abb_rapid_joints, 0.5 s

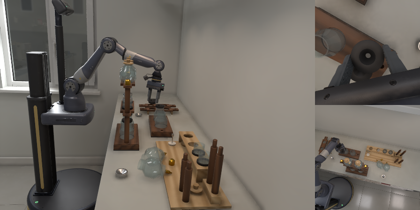R joints 10 46 58 -9 83 -53, 582 -125 992, -14 -13 -98, -71 71 1, 56. Torso joints 493. Base. Camera 444 -1626 1399, 11 95 -28, 99 -10 5
MoveAbsJ [9.9,46.1,57.8,-8.7,82.7,-53.2], vmax, fine, tool0;
g_MoveTo 56.3;
Set_torso [492.8];
Set_base [0.0,0.0,0.0];

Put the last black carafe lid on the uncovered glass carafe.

MoveAbsJ [13.2,60.0,35.2,-18.1,91.2,-70.7], vmax, fine, tool0;
g_MoveTo 50.3;
